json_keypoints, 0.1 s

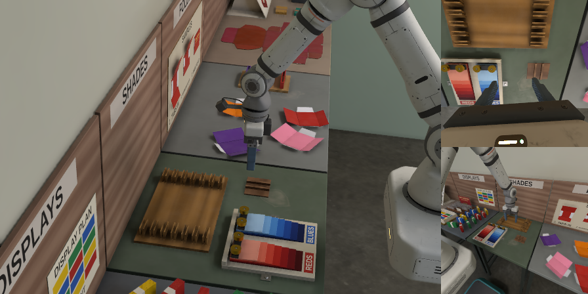R 523 -122 159, 0 0 -100, 11 -99 0, 75. Base. Camera 413 1366 1067, 11 -85 -51, -99 -16 5
{"arm": {"points": [523.0, -121.9, 279.2, 517.8, -75.0, 159.1, 528.0, -169.2, 159.3]}, "base": [0.0, 0.0, 0.000]}

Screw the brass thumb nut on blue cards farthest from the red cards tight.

{"done": true}
